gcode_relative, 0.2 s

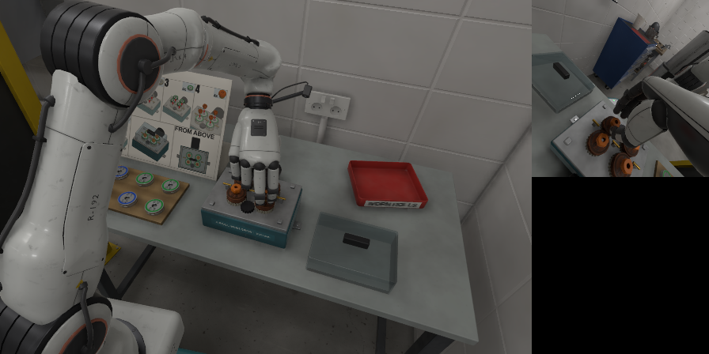R 480 -219 136, -6 -3 -100, -98 -16 7, 29, tips 21 41 176, 34 91 178, 9 92 178, -14 57 93, -31 56 85. Base. Camera -70 -294 699, 72 10 -68, 18 -98 4

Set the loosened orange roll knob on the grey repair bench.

G91 G1 X0.4 Y-0.7 Z-0.5 A0.0 B-0.2 C-24.0 S29.2
